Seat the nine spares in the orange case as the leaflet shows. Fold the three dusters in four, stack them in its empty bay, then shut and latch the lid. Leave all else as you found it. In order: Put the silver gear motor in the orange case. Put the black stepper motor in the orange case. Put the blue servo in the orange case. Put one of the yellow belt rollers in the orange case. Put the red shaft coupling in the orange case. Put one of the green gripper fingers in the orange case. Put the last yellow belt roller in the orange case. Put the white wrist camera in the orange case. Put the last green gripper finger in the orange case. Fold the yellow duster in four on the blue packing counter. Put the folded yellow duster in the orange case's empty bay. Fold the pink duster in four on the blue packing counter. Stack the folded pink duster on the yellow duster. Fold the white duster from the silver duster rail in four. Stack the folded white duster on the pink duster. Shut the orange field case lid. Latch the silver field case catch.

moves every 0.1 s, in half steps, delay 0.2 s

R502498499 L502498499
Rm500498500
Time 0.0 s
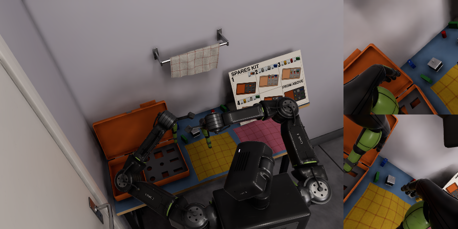C544 R504746458500600500483500598096t515488623i521606624m504606625r487607622l472604602e583708448 L465746469500600500518500402096t515512623i521394624m504394625r487393622l472396602e420738403

Ri498500500m500481499r500489501l500498501
Ri496500500m500456485r500458494l502476507
Ri495500500m502446462r502437467l506446496
Rm502461457r503451448l507440468
Ri498500500m502484470l505463455
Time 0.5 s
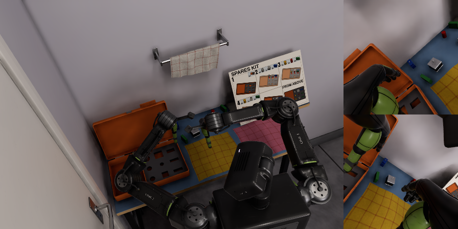C544 R504746458501600500483500598085t515488623i518605624m504571616r487575619l473588608e583708448 L465746469500600500517500402096t515512623i521394624m504394625r487393622l472396602e420738403

Rl501490466
Rm500499494l500500486
Rm500500496r500500498l500502495
R509496500504498503500m500500497r500501496l500501497 L505486496503502501500
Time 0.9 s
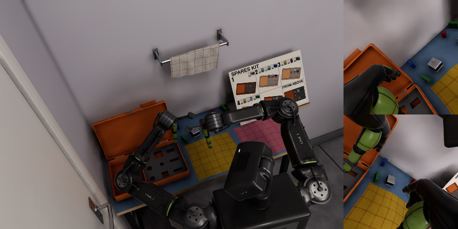C544 R504746458501600500483500598072t515488623i515605624m506544579r490540571l479538566e583708448 L465746469500600500517500402096t515512623i521394624m504394625r487393622l472396602e420738403

R520494504508496503500 L509468496503506501500
R535492508514494507500r500500498 L515444493504510500500
R546492514518490509500r500500499 L518426492507512501500
R553490515520488510500 L520416491507514501500e508446498
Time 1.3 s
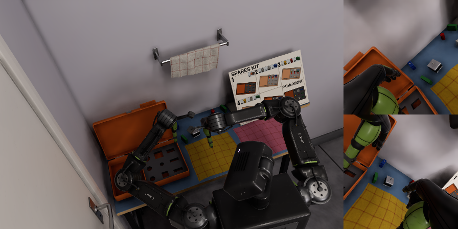C544 R506745459500600503481497598072t515488623i515606624m506544575r490540567l478539560e585708448 L465743469500600501515501401096t515512623i521394624m504394625r487393622l472396602e420737404

R553490515522488510500 L520412491507516501500e510442498
R553490515522488510500 L520412491509516500500e515452504
R553492515522488510500 L525416493509516500500
R554492517522488510500 L537422498509516500500
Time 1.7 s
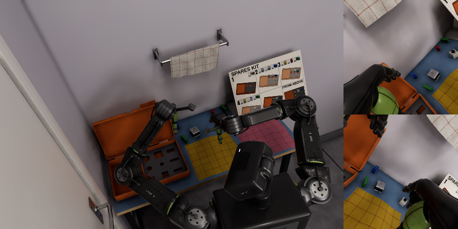C544 R517744463491598519473479594072t515488623i515606624m506544574r490540566l478539560e600710449 L469724467500600507504507400096t515512623i521394624m504394625r487393622l472396602e422727405

R554490517522488510500 L550430503510516498500
R553490515522488510500 L559436508510516498500
R553492515522488510500 L561438509510516498500
R554492517523488511500 L561440509510516498500
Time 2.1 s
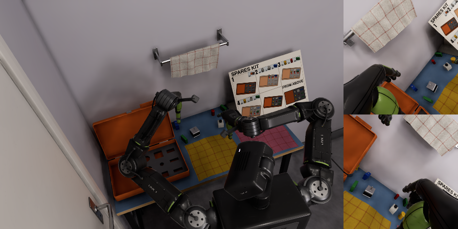C544 R528742468481592534467462586072t515488623i515606624m506544574r490540566l478539560e618714447 L478709468502599513492514401096t515512623i521394624m504394625r487393622l472396602e428719408

R554492517523488511500 L563440508510516498500
R551492516522488510500 L563438508512516497500
R551492516522488510500 L561438509512516497500
R551492516522488510500 L561440509510516498500
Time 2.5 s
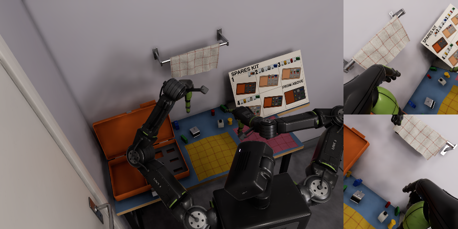C544 R538740472471584546463445575072t515488623i515606624m506544574r490540566l478539560e635722441 L491696470505598520480520404096t515512623i521394624m504394625r487393622l472396602e438711414

R551492516522488510500 L561440509510516498500
R552494518522488510500 L561440509512516497500
R552494518522486510500 L560440510512516497500
R544494515519488509500 L550448508510514498500
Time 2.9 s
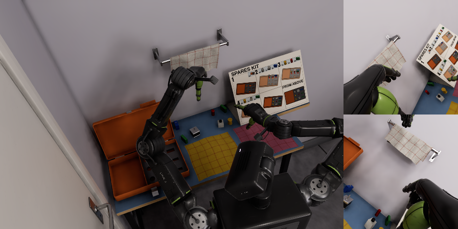C544 R549738476460573556462431562072t515488623i515606624m506544574r490540566l478539560e651732430 L505683473510596526469528409096t515512623i521394624m504394625r487393622l472396602e449703417

R533494509516492506500 L537458505508510498500
R518496505509496505500 L521474501504506498500
R505498502504498503500 L506488499
hold
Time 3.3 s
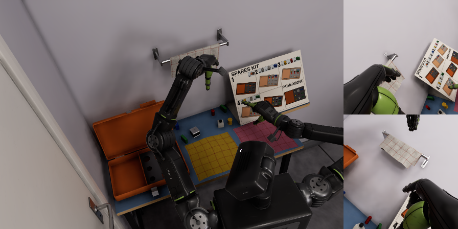C544 R558737480452562562462422549072t515488623i515606624m506544574r490540566l478539560e662739417 L516673475513594530461533414096t515512623i521394624m504394625r487393622l472396602e459697418

L497500499502500499500
R499498498
hold
hold
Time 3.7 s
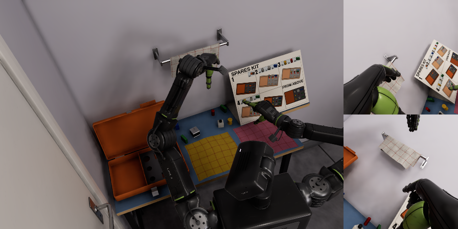C544 R558737480451562562462421548072t515488623i515606624m506544574r490540566l478539560e662740416 L516672475514594531460534415096t515512623i521394624m504394625r487393622l472396602e461696418

Le497496493
R496496495 L495496494
hold
L496496495
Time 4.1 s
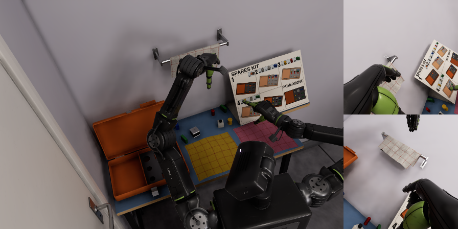C544 R558737480451562562462421548072t515488623i515606624m506544574r490540566l478539560e663740416 L516672476514594531460534415096t515512623i521394624m504394625r487393622l472396602e460696417

hold
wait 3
R496500495496498502500
R495502494493498503500
R494504492489498505500
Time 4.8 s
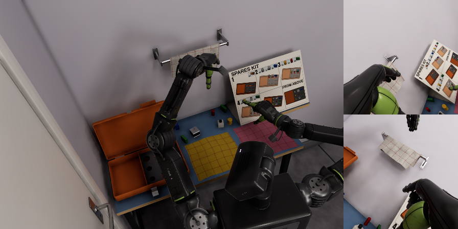C544 R558737480451562562462421548072t515488623i515606624m506544574r490540566l478539560e662740416 L516672475514594531460534415096t515512623i521394624m504394625r487393622l472396602e460696417

R493506490485496509500
R490508487481494511500
R489510485477494513500
R488510484474494516500
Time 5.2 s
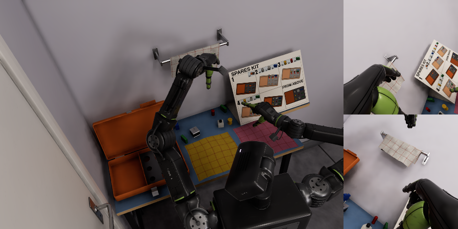C544 R557739478446565554465424555072t515488623i515606624m506544574r490540566l478539560e663740416 L516672475514594531460534415096t515512623i521394624m504394625r487393622l472396602e460696417

R489510481469492519500
R485508478465492521500
R484506474462492522500
R483504473459492526500
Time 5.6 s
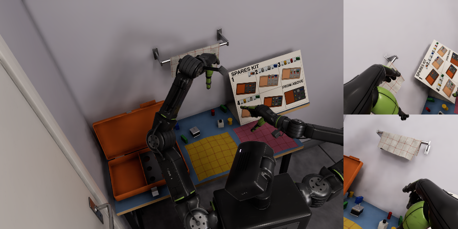C544 R554741474437567540470432567072t515488623i515606624m506544574r490540566l478539560e663740415 L516672475514594531460534415096t515512623i521394624m504394625r487393622l472396602e460696417

R484500470455492527500
R484496470453492531500
R484492470449492533500
R484486470448492535500
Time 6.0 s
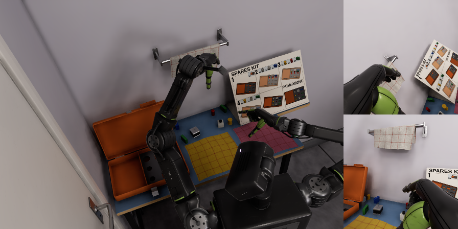C544 R550742467421560512477453585072t515488623i515606624m506544574r490540566l478539560e663741414 L516672475514594531460534415096t515512623i521394624m504394625r487393622l472396602e460696417

R484480470444492537500e502496495
R487474473441494539500e502496495
R492468477437496540500e502500495
R494462483436496543500e502502495
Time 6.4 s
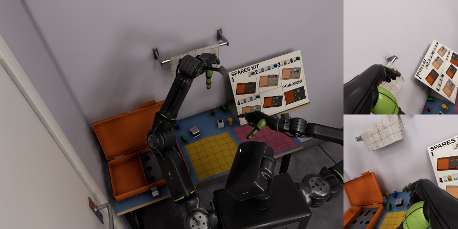C544 R547738460408537487480486597072t515488623i515606624m506544574r490540566l478539560e664741414 L516672475514594531460534415096t515512623i521394624m504394625r487393622l472396602e460696417

R498458490433496546500e503496492
R502456495432498547500e504502494
R507452501430498548500e503502492
R511452510428498549500
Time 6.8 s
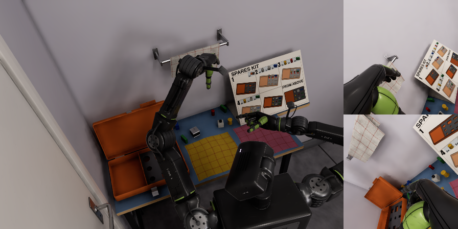C544 R546728457403495476476526593072t515488623i515606624m506544574r490540566l478539560e664740412 L516672475514594531460534415096t515512623i521394624m504394625r487393622l472396602e460696417

R516452519426500550500
R522458527424502551500
R527462534424502551500
R529470539423504552500
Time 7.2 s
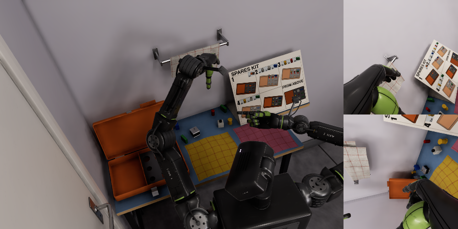C544 R550717461414450491459560569072t515488623i515606624m506544574r490540566l478539560e665741411 L516672475514594531460534415096t515512623i521394624m504394625r487393622l472396602e460696417

R532478545423504552500
R535486548423504552500
R539498550421506552500
R541504549423508552500e504498494
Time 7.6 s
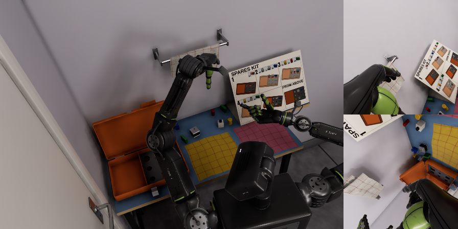C544 R558710472438427530434569531072t515488623i515606624m506544574r490540566l478539560e666741410 L516672475514594531460534415096t515512623i521394624m504394625r487393622l472396602e460696417

R541516549422508550500e504506494
R539530546420508551500e503504492
R536536540422508550500
R531542534425508548500
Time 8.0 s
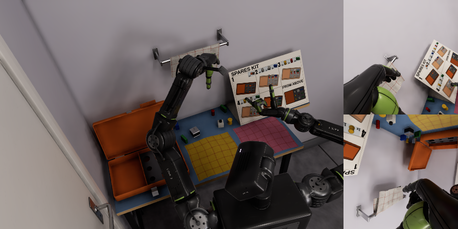C544 R567712483464437569414551502072t515488623i515606624m506544574r490540566l478539560e666741408 L516672475514594531460534415096t515512623i521394624m504394625r487393622l472396602e460696417

R528548527425508548500
R525552519426510545500
R520554510428510545500
R516556501429510542500
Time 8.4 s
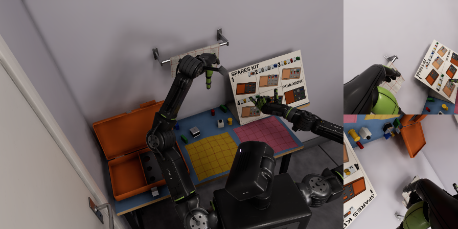C544 R576725493487483598401508488072t515488623i515606624m506544574r490540566l478539560e667741407 L516672475514594531460534415096t515512623i521394624m504394625r487393622l472396602e460696417

R511556495433508540500
R506552489434508538500
R502550481435508537500
R498544477439508535500
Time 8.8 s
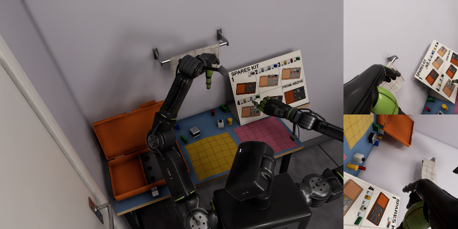C544 R580740493491531595404473499072t515488623i515606624m506544574r490540566l478539560e667741405 L516672475514594531460534415096t515512623i521394624m504394625r487393622l472396602e460696417

R496540473442508532500
R495534469445506528500
R492530468446506527500
R491526467450504525500
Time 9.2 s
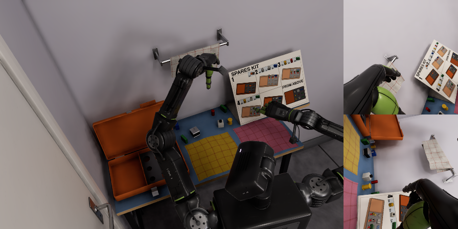C544 R579751488483567573413455521072t515488623i515606624m506544574r490540566l478539560e668741404 L516672475514594531460534415096t515512623i521394624m504394625r487393622l472396602e460696417

R488520466454504524500
R489514467456504520500
R489510467462504518500
R488508470466502516500
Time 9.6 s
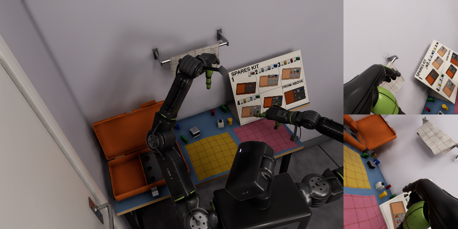C544 R577757479471584545423451542072t515488623i515606624m506544574r490540566l478539560e668742403 L516672475514594531460534415096t515512623i521394624m504394625r487393622l472396602e460696417

R489506472469502514500
R492502477473502513500
R493500479476500511500
R494500483480500509500
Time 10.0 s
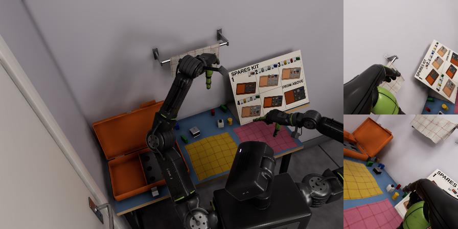C544 R575759473461589524430455555072t515488623i515606624m506544574r490540566l478539560e668742403 L516672475514594531460534415096t515512623i521394624m504394625r487393622l472396602e460696417

R493500485485500507500
R495498489491500504500
R497498493495500503500
hold
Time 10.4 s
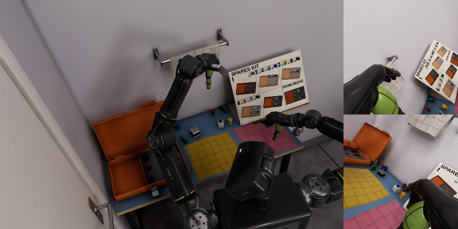C544 R574760469455589512433458561072t515488623i515606624m506544574r490540566l478539560e668742402 L516672475514594531460534415096t515512623i521394624m504394625r487393622l472396602e460696417

hold
hold
B502500506
B506500517
B511501532
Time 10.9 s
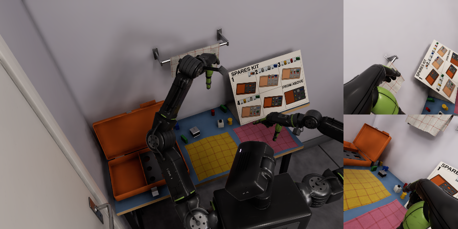C544 R574760468455588510433458562072t515488623i515606624m506544574r490540566l478539560e668742402 L516672475514594531460534415096t515512623i521394624m504394625r487393622l472396602e460696417

B515501545
B519501556
B522502565
B524502571
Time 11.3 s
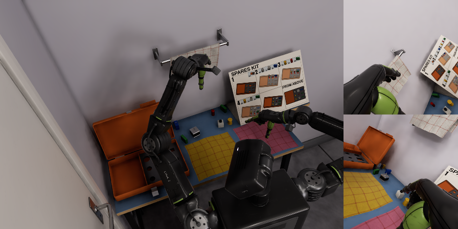C544 R563760475454588507428458555072t515488623i515606624m506544574r490540566l478539560e663742417 L505672476511594532468534412096t515512623i521394624m504394625r487393622l472396602e454696414

B524502574
B525502574
B524503572
B522502565
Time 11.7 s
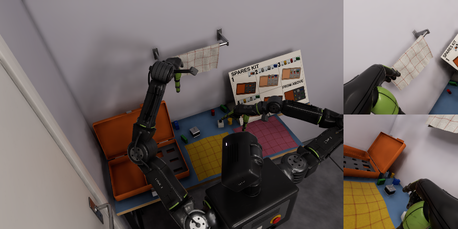C544 R540760485453588498419458542072t515488623i515606624m506544574r490540566l478539560e646742450 L482672477506594533484534407096t515512623i521394624m504394625r487393622l472396602e442696404

B519502557
B515501546
B510501533
B506500518
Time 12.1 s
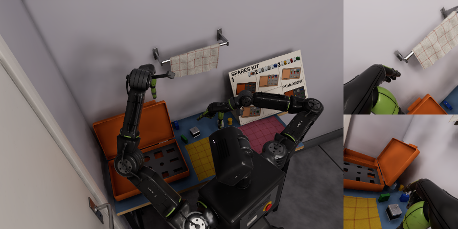C544 R507760492455589488412459523072t515488623i515606624m506544574r490540566l478539560e622742478 L453672471498594534505534406096t515512623i521394624m504394625r487393622l472396602e432696393

hold
hold
hold
hold
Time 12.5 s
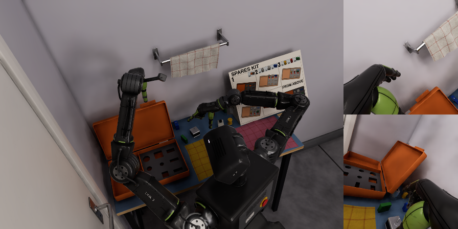C544 R498760493456589485411458517072t515488623i515606624m506544574r490540566l478539560e614742486 L445672468496594534511534407096t515512623i521394624m504394625r487393622l472396602e429696389

hold
R481502507496498497500t500510502i500490502 L498498496
R459506517494494492500t500512502i500489502
R435512526490490487500t500513501i500486501
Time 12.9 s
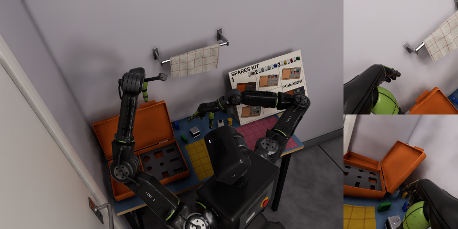C544 R498760493456588485411458517072t515488623i515606624m506544574r490540566l478539560e614742486 L446672468496594534511534407096t515512623i521394624m504394625r487393622l472396602e429696389

R419516534489488485500t500510500i500489500
R412518534488488484500t500509499i500490499
R417518530488490484500t500509500i500490500
R425522519489492485500t500510500i500495500e403494530
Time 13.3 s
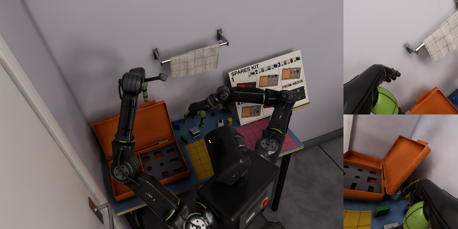C544 R486762498465590476407467513048t515503625i515589626m506544574r490540566l478539560e598741496 L446672468496594534511534407096t515512623i521394624m504394625r487393622l472396602e429696389

R434522509491494486500t500504500i500495500
R449518504495496489500t500502500
R465514501497498493500t500502500
R482506500t500499500 L501498497
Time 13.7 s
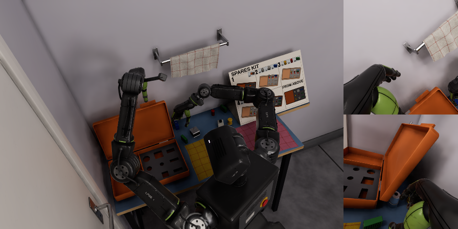C544 R470767503478591466403479509033t515514625i515580626m506544574r490540566l478539560e577741504 L446672468496594534511534407096t515512623i521394624m504394625r487393622l472396602e429696389

Rt500505499i500494499m500500499r500500499l501500499
Rt500500499i499500500m500499500r499500500l501500500
R501498497t500506500i500495500m500500499r500500499l500500499
R496498497t500500501i500502500m500500501r500500501l500500501
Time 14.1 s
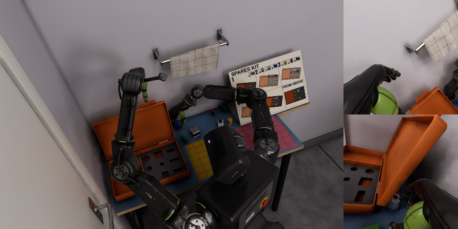C544 R465769503481591464402483508031t515515625i515576625m506544574r490540566l479539560e571741504 L446672468496594534511534407096t515512623i521394624m504394625r487393622l472396602e429696389

R487500495i500502500l501500500
R475500494t500498500m500500501l501500500
R461502492
R451504490r500500499
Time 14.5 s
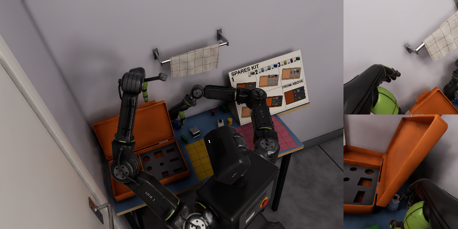C544 R464769503481591464402483508028t515517625i515576625m506543574r490540566l479539560e570741504 L446672468496594534511534407096t515512623i521394624m504394625r487393622l472396602e429696389

R455508488
R468514488
R484518490
R493522490
